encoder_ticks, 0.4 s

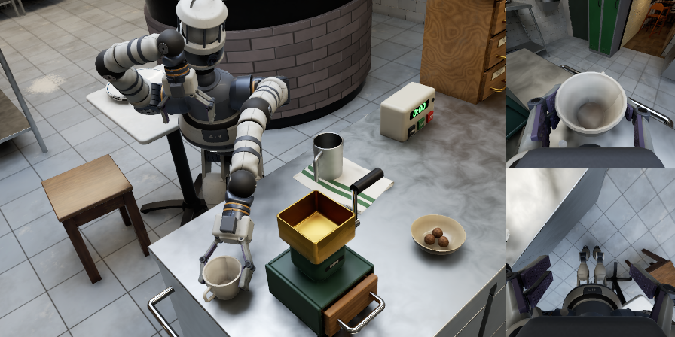R joints 162 5 85 70 -43 -106 69, 343 10 188, 0 0 -100, 0 -100 0, 120. L joints 135 -5 -4 36 29 -17 -26, 790 156 44, 87 -14 -48, -15 -99 0, 85. Torso joints 378. Camera 1461 402 861, -79 -16 -60, -11 99 -12
3890,2110,3012,2844,1562,846,2835,120,3582,1993,2001,2458,2382,1859,1751,85,378

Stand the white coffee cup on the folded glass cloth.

3891,2110,3013,2846,1563,846,2836,120,3615,1995,1999,2478,2380,1846,1754,66,378
